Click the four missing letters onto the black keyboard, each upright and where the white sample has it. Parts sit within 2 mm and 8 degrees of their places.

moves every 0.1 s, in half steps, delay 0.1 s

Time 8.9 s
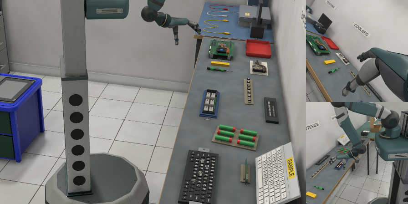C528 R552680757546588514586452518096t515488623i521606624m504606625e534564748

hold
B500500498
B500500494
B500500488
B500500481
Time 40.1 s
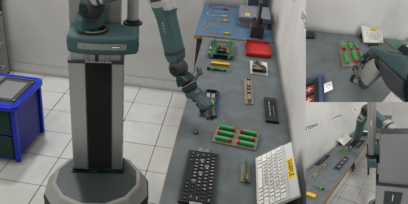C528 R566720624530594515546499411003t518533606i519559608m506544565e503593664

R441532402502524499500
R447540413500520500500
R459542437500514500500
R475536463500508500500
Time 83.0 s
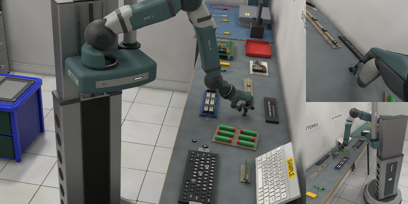C528 R611726657523596515597476507000t521544580i517549625m506544574e541601637

R492508479521522507500i499502501
R493508481520522505500i500501500
R496508487514514504500i500498499
R498506494i500497499
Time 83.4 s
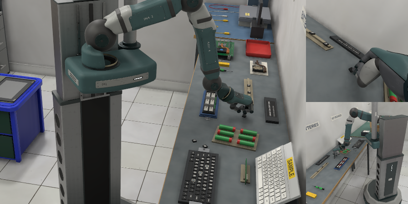C528 R610727654523594525597479489000t521544580i517548624m506544574e541601635

R499498498i500499500
R499488498i500501500
R500478500
R498470501
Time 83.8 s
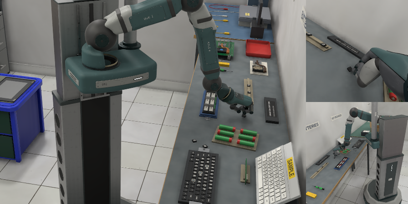C528 R609724653522594526597480488000t521544580i518547624m506544574e540599635

R500468500i500499500
R500472500
R500482500
Ri500501500
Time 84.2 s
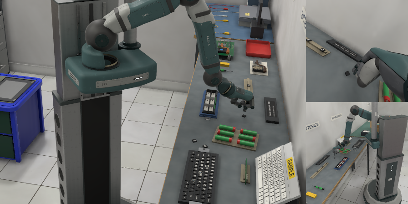C528 R609719653522594526597480488000t521544580i517546624m506544574e538594634

hold
hold
Ri500501501
hold
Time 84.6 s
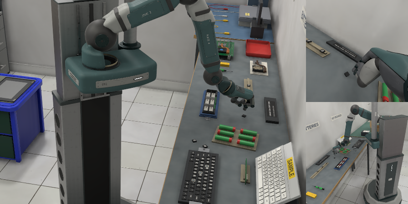C528 R609719653522594526597480488000t521544580i517548624m506544574e538594634

hold
Rt499500502i499503501
Rt499499516i498517504
Rt497483537i497537503
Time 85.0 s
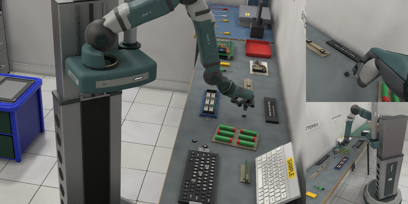C528 R609719653522594526597480488000t521545585i516553626m506544574e538594634

Rt495454540i499543500
Rt496449526i500541496
Rt497461507
Rt499481498
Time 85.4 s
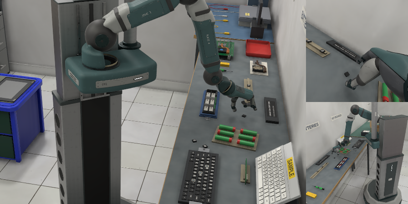C528 R609719653522594526597480488065t515493624i515602625m506544574e538594634

hold
hold
hold
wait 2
R504506505479480500500t500512502i500492501
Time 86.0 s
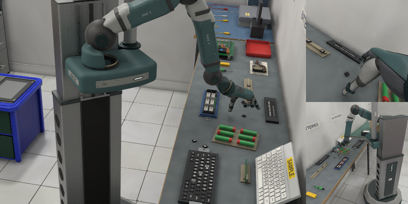C528 R609719653522594526597480488071t515488623i515604624m506544574e538594634

R505512511458462499500t500516500i500487501
R506514513450454499500t500515497i500489500
R506514513450452499500t500511492i500494498
R505516511452452499500t501512484i500492488
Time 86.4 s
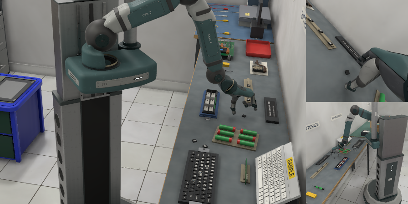C528 R611721655519598502596481521047t515505622i515590626m506544574e538595637

R503518512452450499500t501511486i501489482
R501518510454450498500t501512490i501490484
R500518508458454499500t501511496i501491492
R499512504473470499500t500506499i501490499
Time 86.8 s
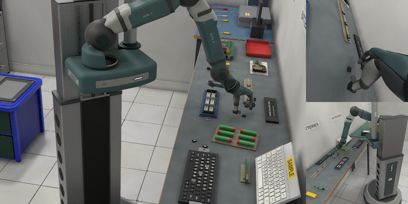C528 R612726656525593473578497563024t517521607i516576608m506544574e539598639

Ri500495500
Ri500496500
hold
Rt500502500
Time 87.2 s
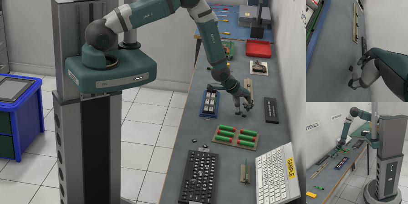C528 R612726656526592470575500566018t517524607i517569608m506544574e539598640

Rt500500499i500498499m500500499
Rt500502500i500499500m501500500
Rt500501499i500498499m500500499
Rt501500500i500500501m500500501
Rt501500500i500501500
R500502500
R502512501
R505522503
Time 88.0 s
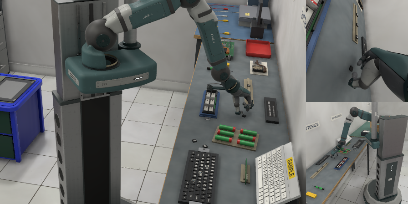C528 R612727656526592470575500566015t517525606i517568607m506544575e539599640

R504522501499500498500
R500518500
hold
R500502500
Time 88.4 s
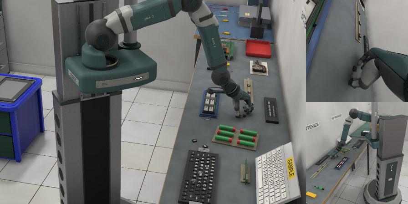C528 R612731656527592471575499566015t518525606i517568607m506544575e541603640

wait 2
Ri500500501
hold
Rt500505500i500495500
Ri500495500
Ri501495500
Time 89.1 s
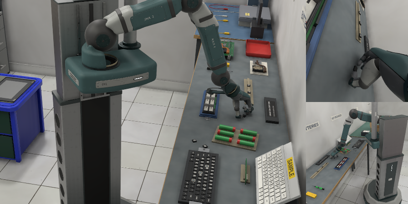C528 R613731656527592471575499566010t518529606i518565607m506544575e541603640

Rt500502500i500495500
Ri500495500
Rt500502500i500495500
Rt500503500i500496500
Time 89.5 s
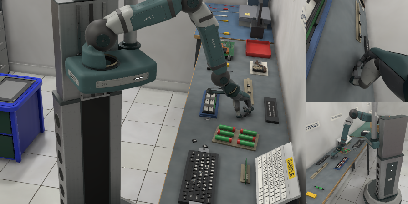C528 R613731656527592471575499566005t518531606i518559607m506544575e541603640

Rt500504500i500496500
Rt500500499i500499499m500500499
Rt501502498i501497498m500500497
hold
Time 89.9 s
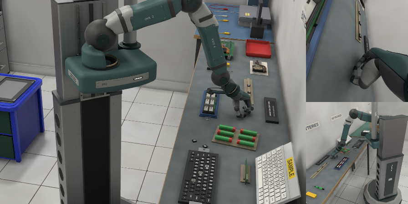C528 R613731656527592471575499566004t518532606i518558607m506544573e541603640

Rt500503499m500500497
Ri500496499m500500497
Rm500500497
Rm500500497
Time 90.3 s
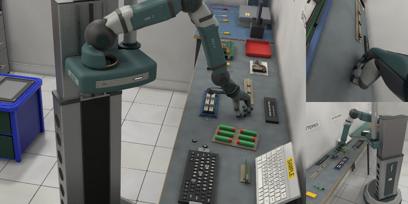C528 R612731656527592471575499566003t518533606i518559608m506544569e541603640

hold
R500498500m500500497
R500492500
R500486500m500501498
R500484500t500501499i501497498
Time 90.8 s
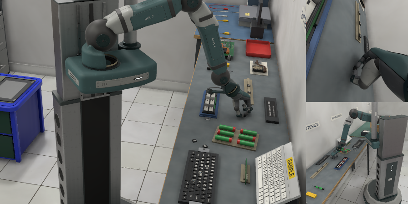C528 R612730656527592471575499566003t518533606i518559608m506544566e540601640

R501486502508508498500m500500501
R503490503516516498500
R502494501520522498500t500501500i500498500m500499502
R501496502525524499500t500501500
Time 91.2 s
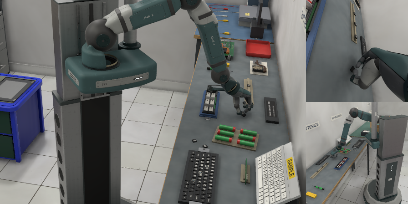C528 R613727657526593476580493560001t518534606i519556606m506544566e540600640

R501498502527524499500t500504501i500497502m500500508
R501500502527524499500t499505501i500496501
R501498502526524497500i500496500
R501498504526524497500t500504500
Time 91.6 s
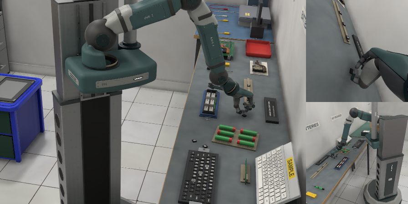C528 R613727658524597490589482542000t518538607i519553608m507543574e540601639

R501500502522518498500t500504500
R500500500510510499500t500502500
Rt501502498i501497498m500500499
R500498500500500500500t501502498m500500497
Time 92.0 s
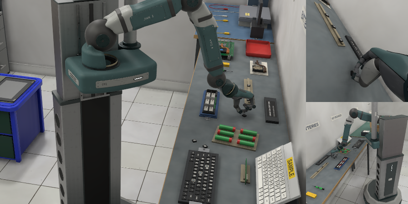C528 R613727659524597500593477529000t517540607i519552608m507544574e540601639

Rm500500498
R498500499484486502500t500499499i500500499m500500498
R497498497464468506500t500493500i499508500m500500501
R496496495452458507500t500489500i498515500m500500502
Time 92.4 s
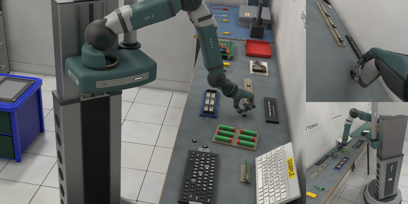C528 R613727658523597493591481538000t518539606i520552607m507544572e540600639

R496498495452454507500t500488501i498515501
R497498497466466505500t499491501
Rt499496500
R500498500
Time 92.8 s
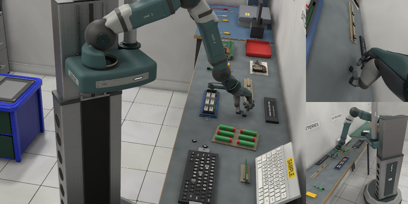C528 R612726656524593472577500564014t517527607i517568608m507544574e539598640

hold
hold
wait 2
R501512502498498499500
R503524503497494497500
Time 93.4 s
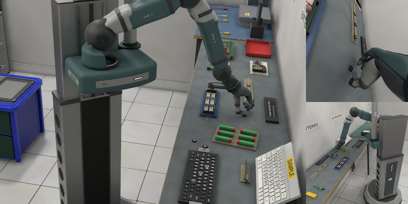C528 R612727657524593472576500565015t517526606i517568608m507544574e539599640

R503524503497496497500
R501518502499496496500
R500508500
hold
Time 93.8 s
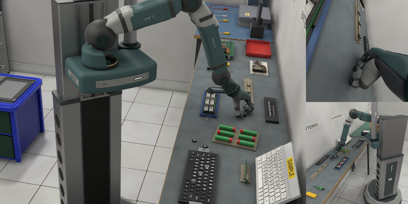C528 R613731657527592471575499567015t517526606i517568608m507544574e541603641

R499500498500500500500
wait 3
Rt501505500i500495500
hold
Ri501495500
Ri501495500
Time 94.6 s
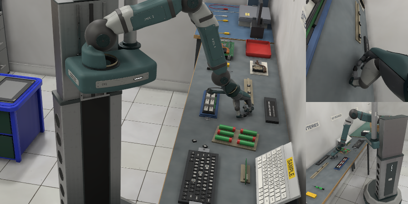C528 R613731657527592471575499567008t518530606i518564608m507544574e541603641

Rt500501500i501495500
Rt500501500i500495500
Rt500503500i500495500
Rt500504500i500495500
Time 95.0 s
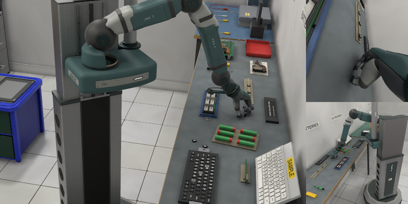C528 R613731657527592471575499567004t518532607i518558608m507544574e541603641

Rt500500499i500499499
Rt500502498i500497498m500500498
R500502500t501503497i501497497m500500497
Rt501504498i501496498m500500497
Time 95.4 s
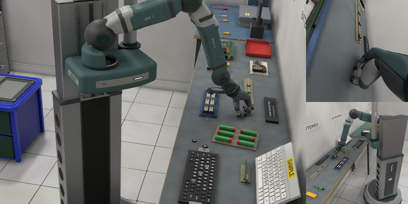C528 R613731657527592471575499567004t518532607i518558608m507544572e541603641

Rm500500497
Rt500502499i501496499m500500497
Rm500500497
Rt500503498m500500497
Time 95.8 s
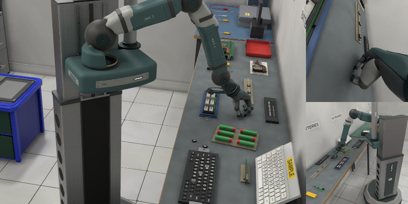C528 R613731657527592471575499567003t518533607i519558608m507544569e541603641

Ri500496498m500500497
hold
R500500500m500501498
R500498500
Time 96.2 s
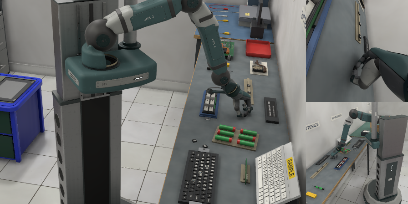C528 R613731657527592471575499567003t518533607i518558608m507544566e541603641

Rt500502498
Rt500501499i501497499m500499501
R499498498m500499502
R499496498m500499503
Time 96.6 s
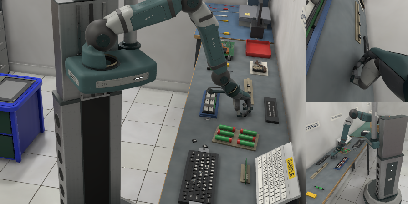C528 R613730657527592471575499567004t518533607i518558608m507544565e541602641

Ri500497498
hold
hold
hold
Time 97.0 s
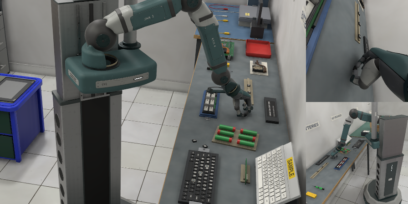C528 R613730657527592471575499567003t518533607i518558608m507544568e540602640

hold
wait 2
R502498499504506505500
R504496501509514510500
R506496500516522514500
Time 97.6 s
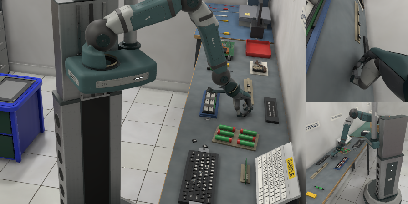C528 R613730657524593472577500564003t518533607i518558608m507544568e540602640

R506496500521530515500
R506496498523532514500
R506496498522532512500
R506496498522534511500
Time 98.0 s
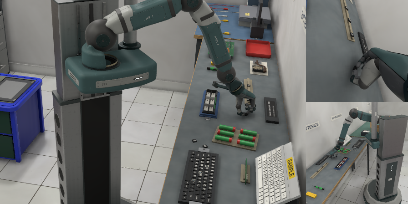C528 R614729657509598483589500546003t518533607i518558608m507544568e541602639

R506496498523534508500
R506496498522534506500
R504498499522534506500
R504498499524534504500
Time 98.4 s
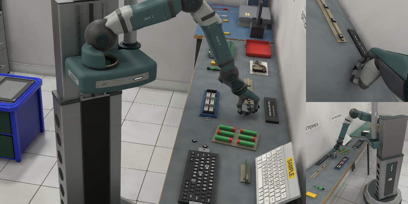C528 R615729658500600500598500521003t518533607i518558608m507544568e541602638

R504498499523534502500
R502500499525532501500
R502500499525532499500
R504502499526532497500
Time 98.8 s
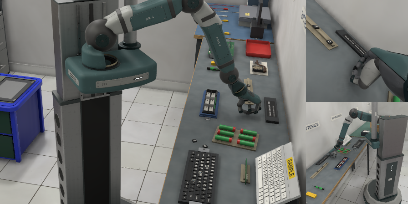C528 R616728659501598519600500496003t518533607i518558608m507544568e541602637

R504502499526532497500
R501502498528532494500
R501502498529530492500
R502502499528528490500
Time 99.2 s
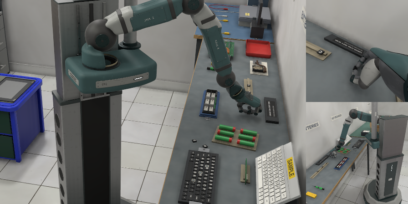C528 R617729659511592537596500472003t518533607i518558608m507544568e542604636

R502504501530526488500
R502504501531526485500
R502504499531524485500
R502504499531522483500
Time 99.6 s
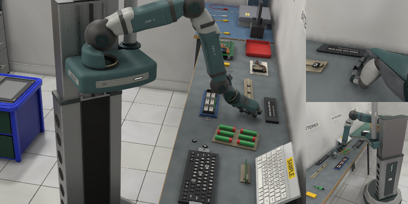C528 R618729660529580553588500453003t518533607i518558608m507544568e544608636

R502504501532518481500
R502504501531516479500
R502504501531514477500
R502504501528512480500
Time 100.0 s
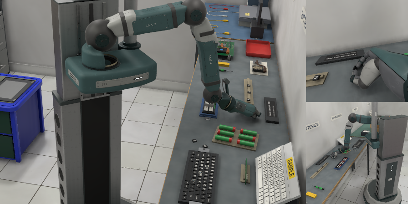C528 R619729661547560565581500442003t518533607i518558608m507544568e546617637

R502504499519508486500
R500502500510504493500
hold
R500500500
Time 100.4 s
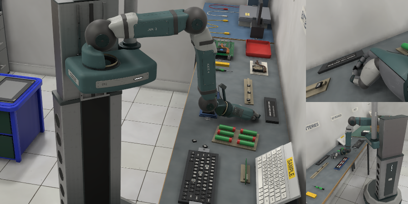C528 R620729661555547569578500438003t518533607i518558608m507544568e547622637

hold
hold
R500502500501500498500
R500504500503500497500
R500504500
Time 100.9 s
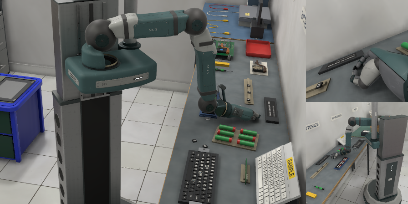C528 R620729661556545569578500437003t518533607i518558608m507543568e547623637

R500506500t499502499i501496498m500500499
Ri501495498m500501499
Rt499503498m500501499
Rm500501499
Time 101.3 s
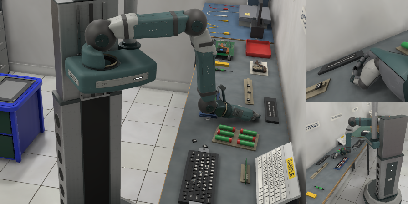C528 R620729661556545569578499437003t517533607i518558608m506544566e547623637

Rm500501499
hold
hold
R490504493501502502500t500501499i500498499
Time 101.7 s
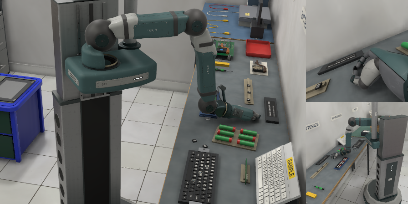C528 R620729661556545569578499437004t517533607i518558608m506545565e547623637

R483502484t500499500i500499500
R477500477499504502500t500498500i500502500
R477496475497502503500t500495501i500505500
R484484480490500509500t500490500i499512500m500500502
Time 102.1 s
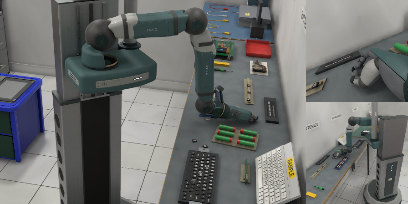C528 R616729655556549567577500436009t517529607i518562608m506545565e547621635

R490474486483496515500t500492500i499511499m500499505
R495472495480492516500m500500506
R498478501482492516500t500499499m500500505
R500488500488494510500m500499504
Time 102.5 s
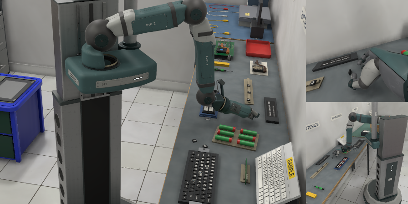C528 R614724654548562562580500439020t517523607i517571607m506544571e544609634

Rm500499503
hold
hold
hold
R500494508481488505500t500501500i500499500
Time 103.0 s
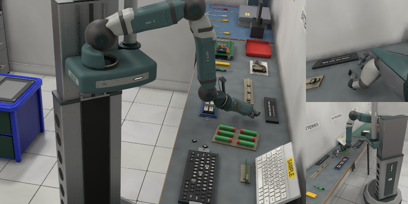C528 R614724654546564562580500440019t517523606i517571607m506543574e544608634

R502488516463474508500t500503499i500497499m500500498
R503490520457468508500t500501500i500499500m500501500
R502496520457466510500t500503500i500497500m500500499
R503498520457466510500t500500501i500500501m500500501
